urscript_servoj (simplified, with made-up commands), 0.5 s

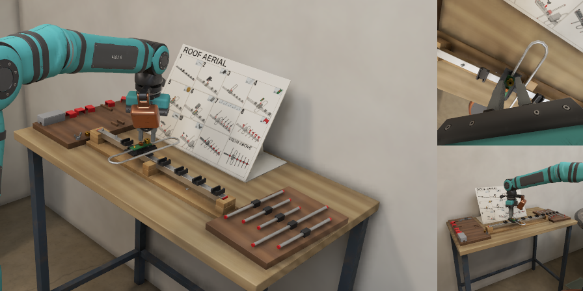R joints -53 5 100 0 75 156, 442 512 88, 0 0 -100, 98 -22 0, 23. Camera 337 -895 731, 19 89 -42, 98 -18 8
servoj([-0.9317, 0.0814, 1.7447, -0.0004, 1.3116, 2.7211])
rq_move(203)

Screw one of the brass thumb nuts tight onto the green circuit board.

servoj([-0.9281, 0.0825, 1.7435, 0.0089, 1.3148, 1.5859])
